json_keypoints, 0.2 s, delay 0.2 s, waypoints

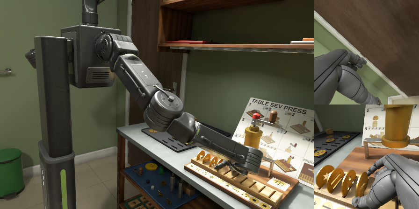R 370 -502 897, -5 72 -70, 100 8 0, 32, tips 13 9 105, 13 70 106, 5 37 53, -9 36 47, -19 35 42. L 293 608 1241, 31 14 -94, -85 -40 -34, 81, tips 13 10 103, 18 -89 104, 3 -90 105, -11 -90 102, -24 -88 86. Base. Camera -287 -917 1304, 60 76 -24, 79 -60 6
{"right": {"points": [376.8, -587.6, 980.3, 344.2, -503.7, 896.8, 396.5, -499.7, 896.8], "thumb": [13.2, 8.7, 104.6], "index": [12.6, 70.0, 105.7], "middle": [5.5, 37.5, 52.5], "ring": [-8.5, 36.1, 47.2], "little": [-18.6, 34.7, 42.4]}, "left": {"points": [256.5, 590.7, 1354.3, 250.5, 587.8, 1224.4, 336.3, 627.7, 1258.5], "thumb": [12.6, 10.4, 103.3], "index": [17.7, -89.1, 104.2], "middle": [3.3, -89.5, 105.2], "ring": [-10.5, -90.1, 102.1], "little": [-23.7, -87.9, 85.7]}, "base": [0.0, 0.0, 0.000]}

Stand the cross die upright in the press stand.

{"right": {"points": [376.2, -586.3, 978.4, 351.3, -503.1, 893.7, 388.3, -500.3, 893.7], "thumb": [14.5, 21.7, 103.5], "index": [13.6, 57.2, 104.7], "middle": [5.5, 37.5, 53.3], "ring": [-8.6, 36.2, 47.1], "little": [-18.3, 34.8, 42.3]}, "left": {"points": [256.2, 590.6, 1354.5, 250.2, 587.6, 1224.6, 336.1, 627.6, 1258.6]}, "base": [0.1, 0.3, 0.000]}
